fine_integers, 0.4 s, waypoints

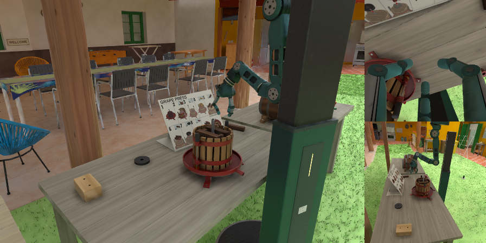R 320 68 212, 2 -5 -100, -52 -86 3, 54, tips 0 -36 153, 31 18 152, -30 18 152. Base. Camera -746 808 619, 86 -39 -34, -42 -91 -1
32023,6794,21190,29874,-8323,469,5433,0,-3575,15265,3069,1772,15232,-3049,1760,15216,0,0,0

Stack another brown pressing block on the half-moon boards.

41213,-3881,16818,27116,-14951,945,5394,0,-3582,15262,3066,1797,15226,-3045,1785,15210,4,0,-2
